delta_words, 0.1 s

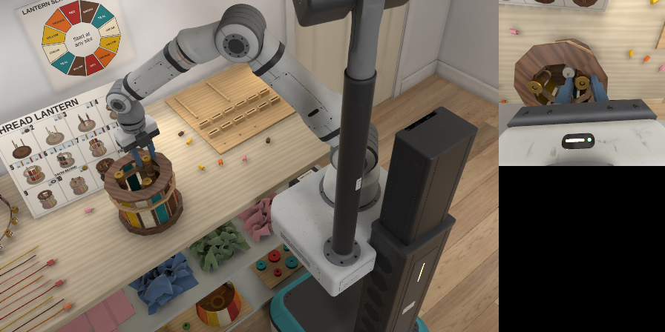R -379 916 932, 0 100 0, 78 0 63, 35. Base. Camera 1092, -6 72 69, 100 9 0

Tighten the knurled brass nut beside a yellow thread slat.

R up 1 ccw 32 B500500500
